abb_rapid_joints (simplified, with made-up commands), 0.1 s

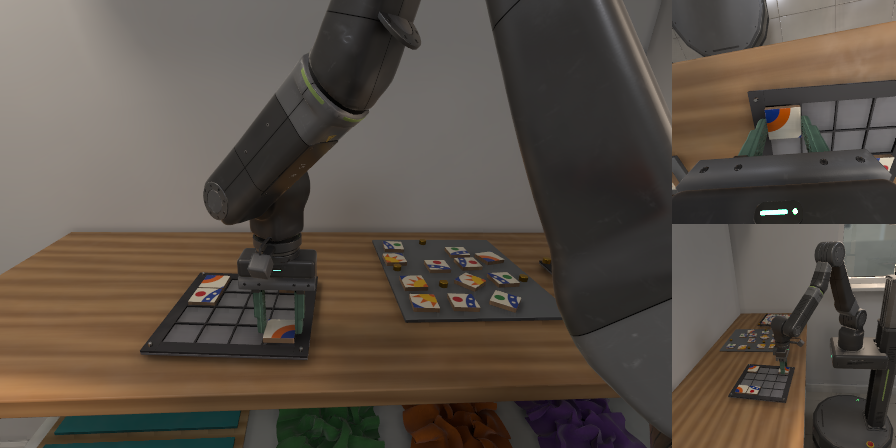R joints -49 41 90 0 49 53, 426 323 38, 0 -1 -100, 7 100 -1, 47. Torso joints 456. Base. Camera -71 276 387, 94 -7 -34, -6 -100 3
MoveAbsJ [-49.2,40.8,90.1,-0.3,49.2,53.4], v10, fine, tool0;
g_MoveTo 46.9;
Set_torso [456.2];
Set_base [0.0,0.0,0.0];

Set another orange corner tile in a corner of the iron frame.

MoveAbsJ [-49.2,41.4,90.4,-0.4,48.2,53.5], v50, fine, tool0;
g_MoveTo 37.9;
